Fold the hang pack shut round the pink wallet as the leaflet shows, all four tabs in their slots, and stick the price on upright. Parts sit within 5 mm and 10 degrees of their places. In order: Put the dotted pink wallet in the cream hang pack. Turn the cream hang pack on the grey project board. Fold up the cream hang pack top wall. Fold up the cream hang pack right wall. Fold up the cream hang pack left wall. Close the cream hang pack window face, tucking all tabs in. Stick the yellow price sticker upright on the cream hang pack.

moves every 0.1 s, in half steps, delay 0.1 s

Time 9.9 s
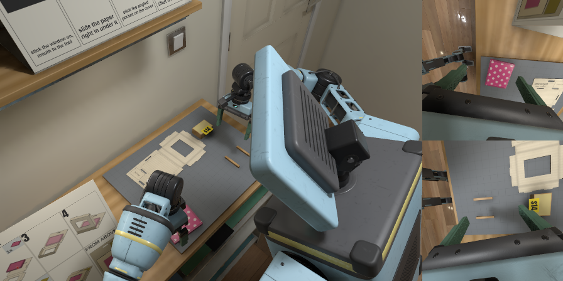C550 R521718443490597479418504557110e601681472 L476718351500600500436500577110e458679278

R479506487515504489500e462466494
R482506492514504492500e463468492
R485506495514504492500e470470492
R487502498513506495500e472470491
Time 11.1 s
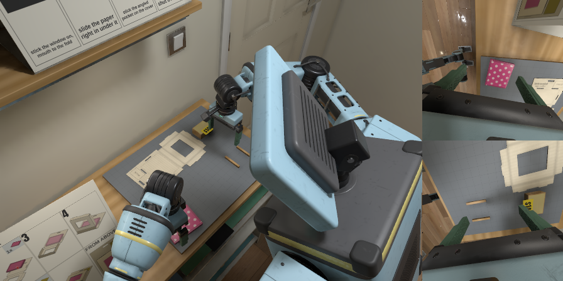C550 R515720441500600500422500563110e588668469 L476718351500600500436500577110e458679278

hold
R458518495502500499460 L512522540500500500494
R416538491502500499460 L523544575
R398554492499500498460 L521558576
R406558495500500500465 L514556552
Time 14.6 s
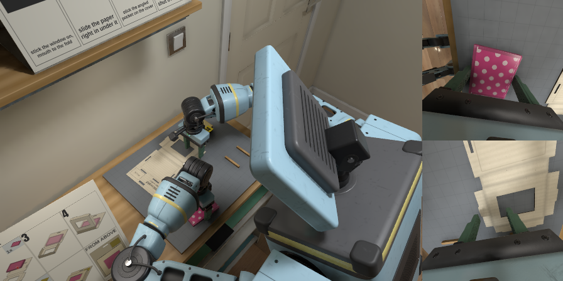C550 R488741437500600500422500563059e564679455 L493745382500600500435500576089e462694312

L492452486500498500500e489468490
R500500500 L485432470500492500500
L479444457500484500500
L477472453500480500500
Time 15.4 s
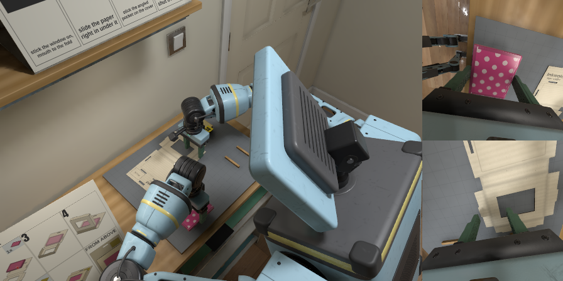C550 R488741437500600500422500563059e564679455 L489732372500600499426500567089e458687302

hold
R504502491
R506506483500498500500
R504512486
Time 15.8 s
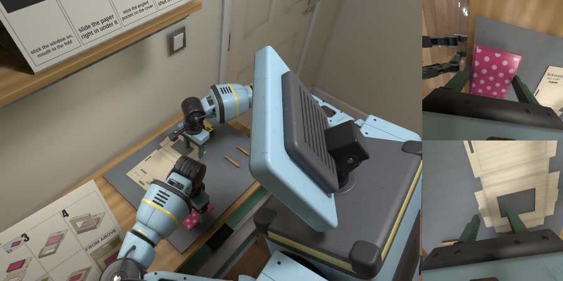C550 R488741437500600500422500563059e564679455 L489732372500600499426501567089e458687302

R501516495
R500518500
R501516502
R500512500
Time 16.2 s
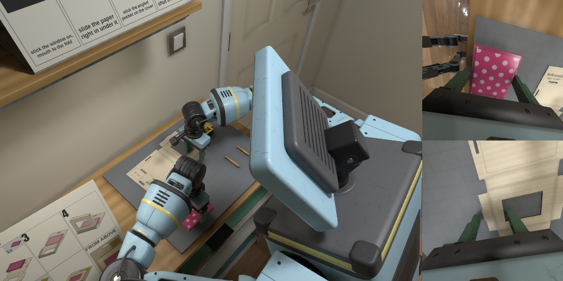C550 R489745435500600500422500562059e564681455 L489732372500600499426501567089e458687302

R500506500
hold
R500502500500500500481
hold
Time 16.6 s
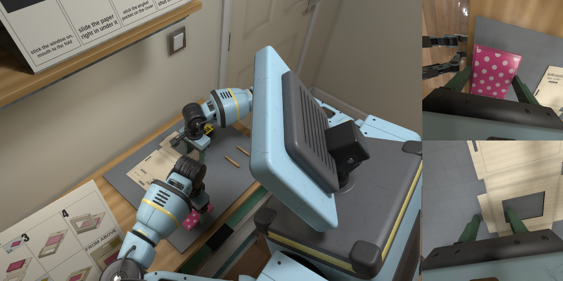C550 R489746435500600500422500562059e564682455 L489732372500600499426500567089e458687302

hold
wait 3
R500498500
R502494499500498500500
R504494500500486500500
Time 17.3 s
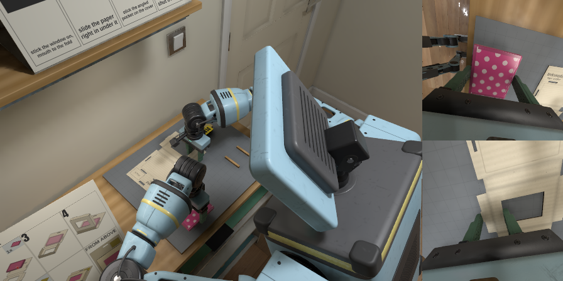C550 R489745435500600500421500562045e564681455 L489732372500600499426501567089e458687302

R506496499500472500500
R508498498500454500500
R508498498500440500500
R504500495500434500500e500492500
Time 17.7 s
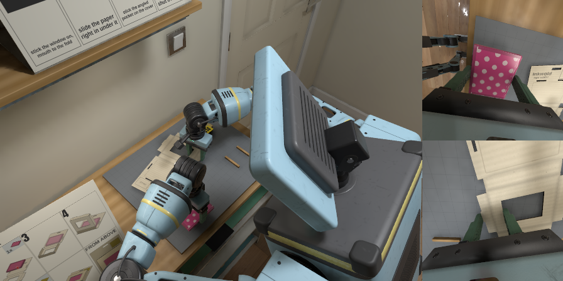C550 R491745435500600500406500534045e565681456 L489732372500600499426501567089e458687302

R498500489500434500500
R492500482500434500500
R488502479500434500500
R479500480500432500500
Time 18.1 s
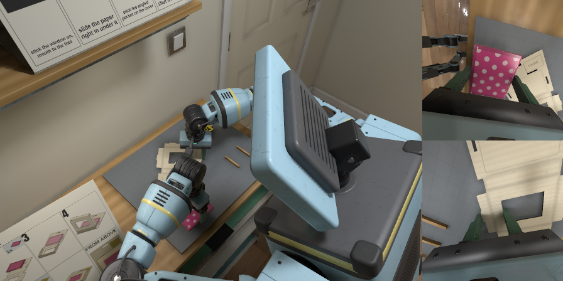C550 R490745432500600500400500491045e564680455 L489732372500600499426501567089e458686302

R469498483500432500500
R458498495501434502500
R451498503501436502500
R455500503500448500500
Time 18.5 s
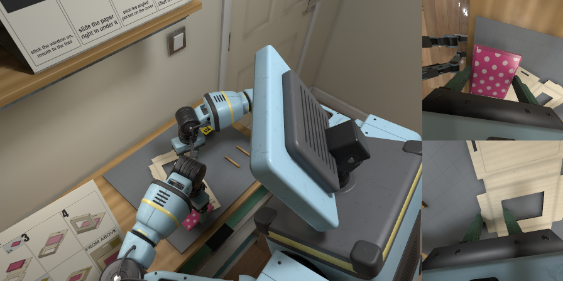C550 R481745430500600501420500440045e556680448 L489732372500600499426501567089e458686302

R468500500500462500500
R481502499501478502500
R493504500501492502514
R500504500500500500513
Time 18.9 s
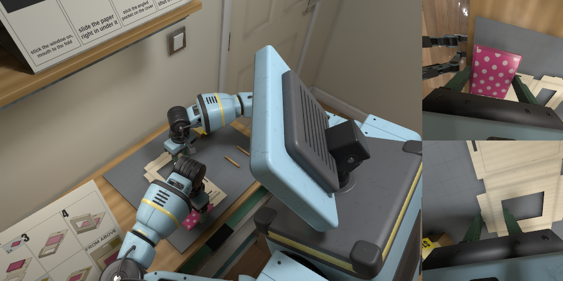C550 R477745430500600501433500426047e553681444 L489732372500600499426500567089e458686302

hold
R500500500500500500500
R500498500
R500484500
R505466497500500500460
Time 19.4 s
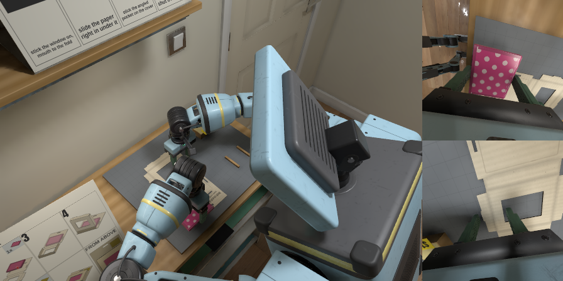C550 R477745430500600501433500426058e553681444 L489732372500600499426501567089e458686302

R534446483497504499460
R562436471493510500460
R565450464478526499470
R556474465464544498500
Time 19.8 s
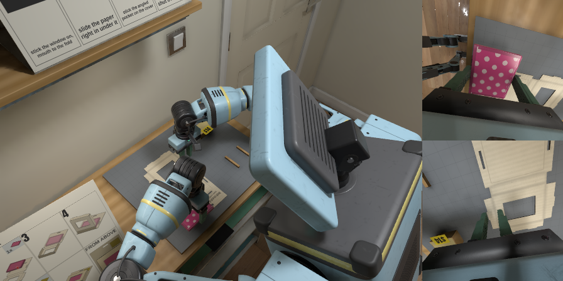C550 R483735426500600499430499428016e558676450 L488732372500600499426501567089e458686302

R549490464457554498500
R549494464455556499500e568526548
R550494463454556497500
R549492464454556497500 L501500506
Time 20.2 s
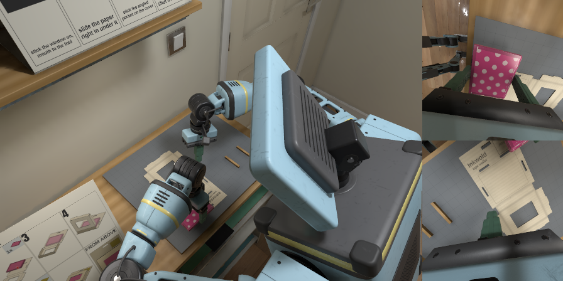C550 R496731418494595468408482465000e575681463 L489732372500600499426501567089e458687302

R547490465455556499500 L501508537
R546492468455554499500 L500518572
R547492470455554499500 L501522590
R546490471455554499500 L503520589503500501500
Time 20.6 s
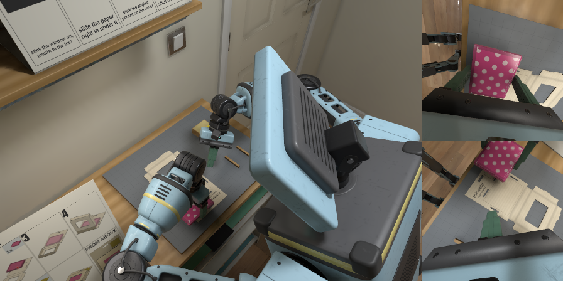C550 R505729412479583447402479506000e589687469 L489734380500600499426501568089e460688309

R546490471457556498500 L502516575
R544490472457554498500 L501514557e519498549
R541490476458552499500 L500508532
R536492481465544500500 L500502512
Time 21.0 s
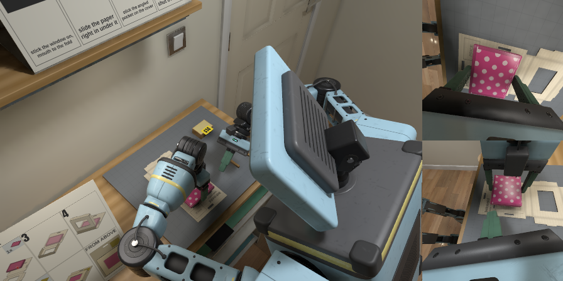C550 R515726405454562436416492554000e615693472 L489738396500600499426500568089e465688324

R522496487478526499500
hold
hold
R498500501500500500500
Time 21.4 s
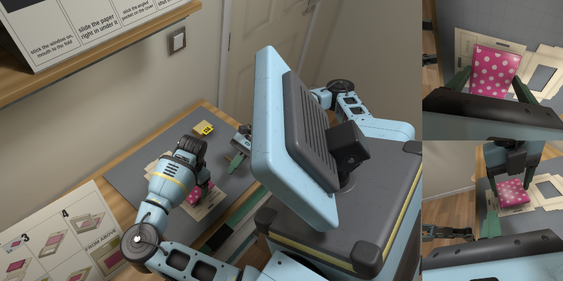C550 R519725403443553437426500567000e621693472 L489738397500600500426500568089e465688324

R500500500
hold
hold
hold
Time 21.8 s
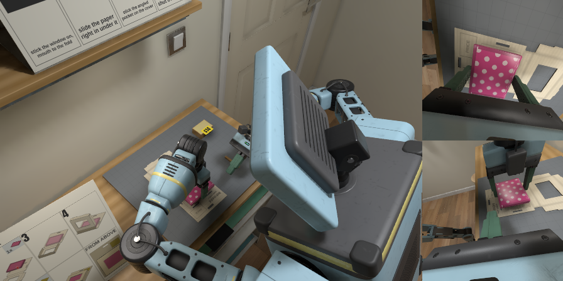C550 R519725403443553437426500567000e621693472 L489738397500600500426500568089e465688324

R501502502
hold
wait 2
L494514506
L492528510
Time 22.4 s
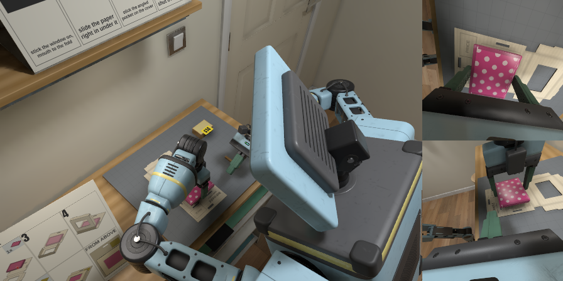C550 R519726403443553437426500567000e621693472 L489738397500600500426500568089e465689324

L492532507
L497524502
L500512500
L500504500500500500515
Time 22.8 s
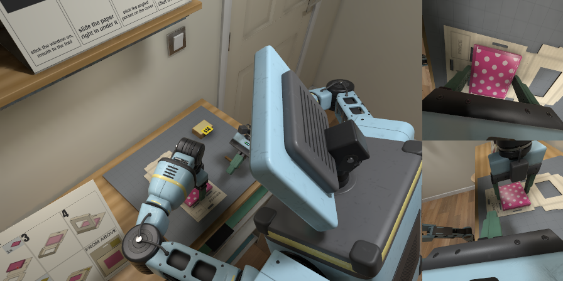C550 R519726404443553437426500567000e621693472 L487744398500600500426500568089e466691325

hold
hold
hold
L500498500
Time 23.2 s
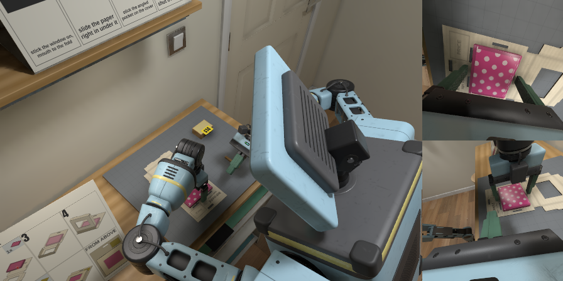C550 R519726403443553437426500567000e621693472 L487744398500600500426500568104e466692325

L500488500
L500476500
L500466500
L498464501500502500460
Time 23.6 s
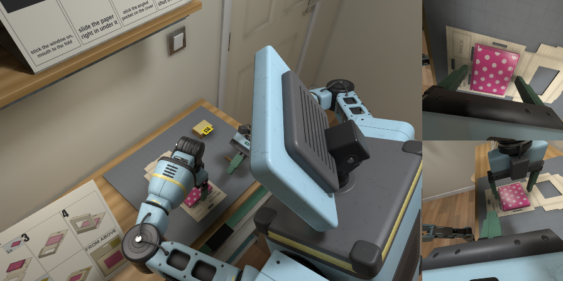C550 R519726403443553437426500567000e621693472 L487740398500600500426500568104e465690325

L488472503500516500460
L476484507500530500460
L472490507500538500471
L473492509500538500500e498482501
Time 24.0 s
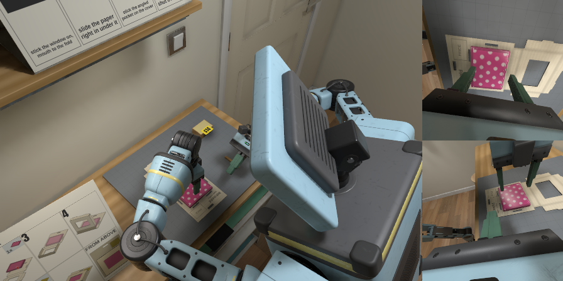C550 R519726403443553437426500567000e621693472 L484735399500600500437500578066e465687325

L473492509501538502500
L471490510501538502500
L470492508500538500500
L472494507500538500500
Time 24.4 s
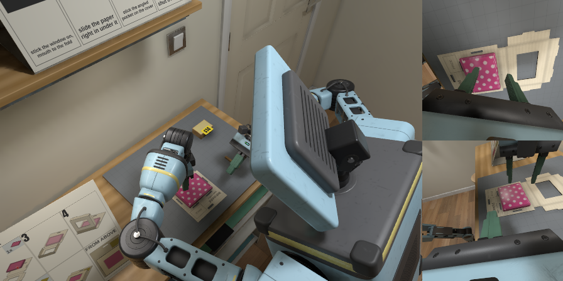C550 R519726403443553437426500567000e621693472 L477733401500600500465500594058e465684325

L472496507500538500500
L473498509500538500500
L471500510501538502500
L470504508501538502500
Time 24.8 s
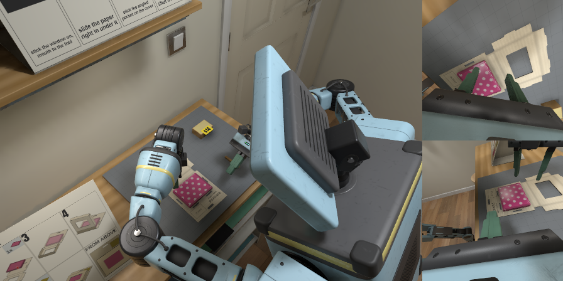C550 R519726403443553437426500567000e621693472 L471733403500600500493500600058e465683326

L472506507500538500500
L473508509500538500500
L473510509501538502500
R498504497 L473512509501538502500e502494508
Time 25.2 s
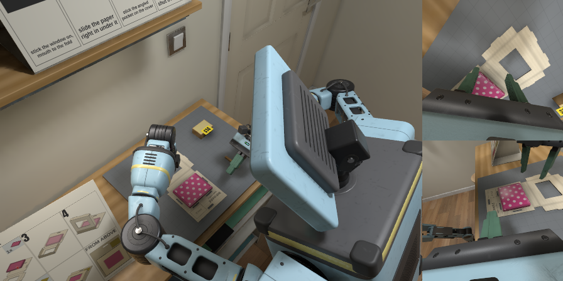C550 R519726403443553437426500567000e621693472 L465734405500600500521500598058e466683328

R486518485 L472514507500538500500
R474534471 L470514508500538500500
R464542463e449522495 L470516508500538500500
R466542462 L472516507501538502500
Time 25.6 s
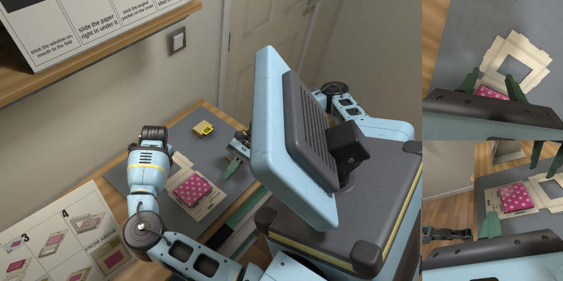C550 R515732398443553437426501567000e614697471 L459738406500600500548500588058e467683330

R469536467 L473516509501538502500
R477532472 L475514508501536502500
R485520483 L482510506500522500500
L494504501500508500500
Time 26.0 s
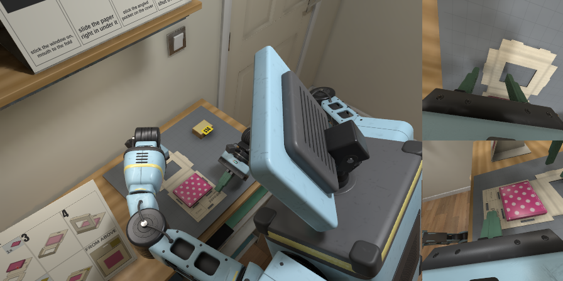C550 R510738392443553437426501567000e607701469 L454740408500600500567500575058e468684331

hold
hold
hold
hold
R498512501
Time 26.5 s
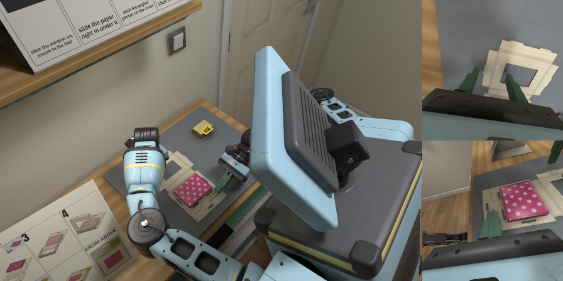C550 R509738392443553437426500567000e606701469 L454741408500600500568500574058e468684332

R498524501
R500520500
hold
hold
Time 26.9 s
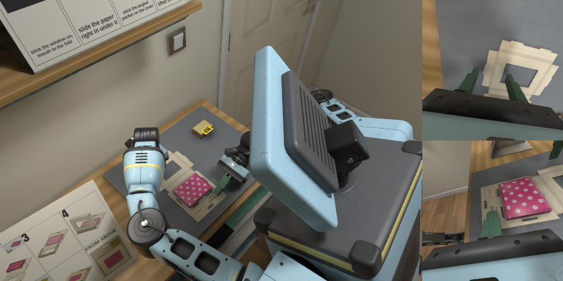C550 R509741392443553437426500567000e606703468 L454741408500600500568500574058e468684332

hold
hold
hold
R500498500
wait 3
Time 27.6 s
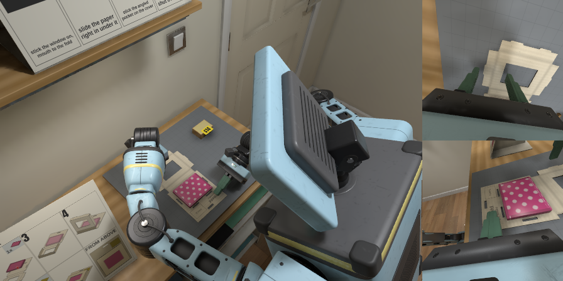C550 R509741392443553437426500567000e606703469 L454741408500600500568500574058e468684332

R500504500
R500508500
R502512499
R500514500
R500520500
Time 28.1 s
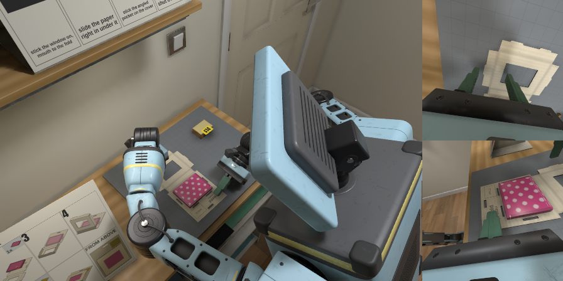C550 R509742392443553437426500567000e606704468 L454740408500600500568500574058e468684332

R501522502
hold
hold
R504524502 L499512503
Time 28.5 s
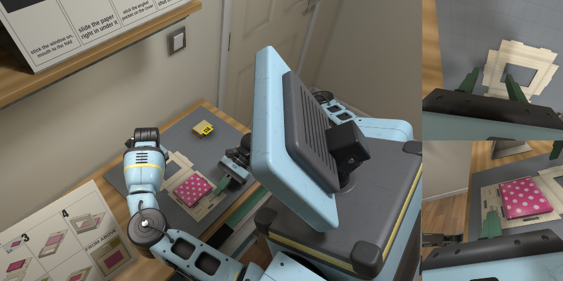C550 R509742392442551437426500567000e606704468 L454740407500600500568500574058e468684332

L500524504
L499526503
L497520502
L497510502
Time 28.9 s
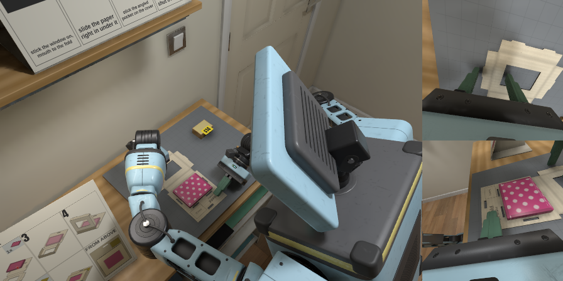C550 R509742392442551436426500567000e607704468 L454745408500600500568500574058e469687332

hold
L499504503
L499504503500500500481
hold
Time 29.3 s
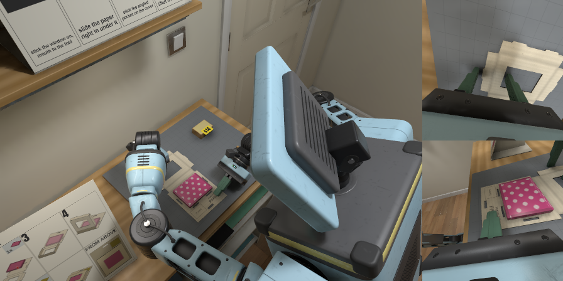C550 R509742392442551437426499567000e607704468 L454745408499600500568500574058e469687333

hold
L500504500
hold
L500504500500500500494
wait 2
L500494500510500508500
